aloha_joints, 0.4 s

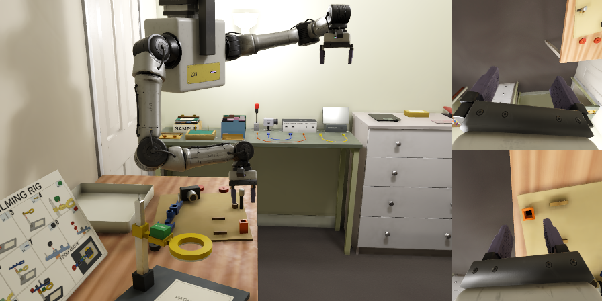R joints 17 26 -58 105 7 -97 105, 384 -152 123, 24 -27 -93, -74 -67 0, 57. L joints 103 53 -87 101 -79 97 -26, 522 280 592, 4 -7 -100, -97 -25 -2, 94. Torso joints 736. Base. Camera 1120 -1256 691, -57 77 -28, 81 59 0
[1.803, 0.918, -1.521, 1.762, -1.374, 1.695, -0.450, 1.00, 0.295, 0.453, -1.012, 1.825, 0.130, -1.690, 1.828, 0.60, 0.736, 0.000, 0.000, 0.000]

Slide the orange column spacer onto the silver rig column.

[1.803, 0.919, -1.521, 1.761, -1.374, 1.695, -0.450, 1.00, 0.283, 0.453, -1.011, 1.748, 0.119, -1.608, 1.820, 0.54, 0.736, 0.000, 0.000, 0.000]
